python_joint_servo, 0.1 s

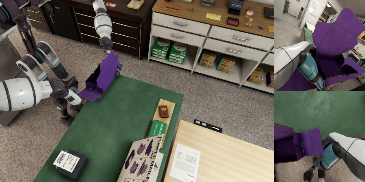R joints 101 70 -121 124 85 -48 96, 434 -205 929, -42 68 -60, 56 -33 -76, 41, tips 22 28 153, 29 89 154, 6 89 154. L joints 41 62 -74 114 106 4 18, 500 92 873, -4 -90 -44, -100 4 1, 119, tips 23 16 149, 29 -140 145, 7 -138 150. Torso joints 551. Base. Camera 1019 -703 1879, -19 56 -81, 93 36 3
right.servo_j([1.756, 1.218, -2.108, 2.165, 1.488, -0.843, 1.676])
right.gripper.move(0.041)
right.move_thumb(0.022, 0.028, 0.153)
right.move_index(0.029, 0.089, 0.154)
right.move_middle(0.006, 0.089, 0.154)
left.servo_j([0.710, 1.089, -1.298, 1.984, 1.854, 0.069, 0.306])
left.gripper.move(0.119)
left.move_thumb(0.023, 0.016, 0.149)
left.move_index(0.029, -0.140, 0.145)
left.move_middle(0.007, -0.138, 0.150)
torso.move(0.551)
base.move(0.000, 0.000, 0.000)

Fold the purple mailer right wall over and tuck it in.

right.servo_j([1.773, 1.191, -2.093, 2.168, 1.483, -0.874, 1.546])
right.move_index(0.029, 0.088, 0.154)
left.servo_j([0.727, 1.091, -1.321, 1.983, 1.868, 0.079, 0.293])
left.move_thumb(0.022, -0.005, 0.153)
left.move_index(0.029, -0.131, 0.149)
left.move_middle(0.006, -0.129, 0.152)
